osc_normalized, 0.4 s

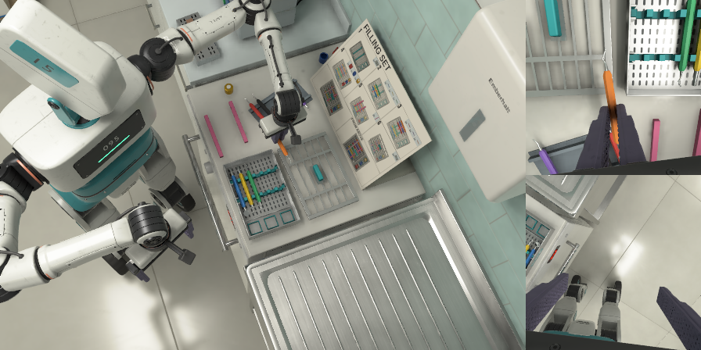R 430 -92 345, 0 0 -100, 0 -100 0, 128. L 343 405 78, -8 3 -100, -32 -95 0, 11. Base. Camera 746 -164 1576, -22 28 -93, 73 68 3

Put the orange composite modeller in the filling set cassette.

[0.000, 0.000, 0.000, 0.000, 0.000, 0.000, -1.00, 0.353, -0.425, -0.017, 0.027, 0.058, -0.155, 1.00, 0.000, 0.000, 0.000]
